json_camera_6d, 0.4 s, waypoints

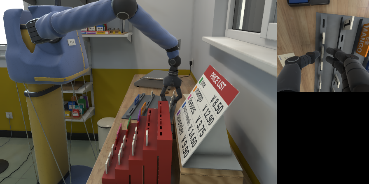R 201 64 1462, -6 94 32, -97 -13 20, 19, tips 0 -22 176, 15 19 178, -15 20 178. Base. Camera 586, -1 -95 -30
{"arm": {"position": [0.201, 0.064, 1.462], "rotation": [-0.232, 0.300, -0.925, -0.970, -0.135, 0.200], "gripper": 0.019, "thumb": [0.000, -0.022, 0.176], "index": [0.015, 0.019, 0.178], "middle": [-0.015, 0.020, 0.178]}, "base": [0.000, 0.000, 0.000]}

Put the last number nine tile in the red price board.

{"arm": {"position": [0.201, 0.079, 1.466], "rotation": [-0.233, 0.300, -0.925, -0.970, -0.133, 0.201], "gripper": 0.008, "thumb": [0.000, -0.016, 0.176], "index": [0.015, 0.012, 0.178], "middle": [-0.015, 0.013, 0.178]}, "base": [0.000, 0.000, 0.000]}
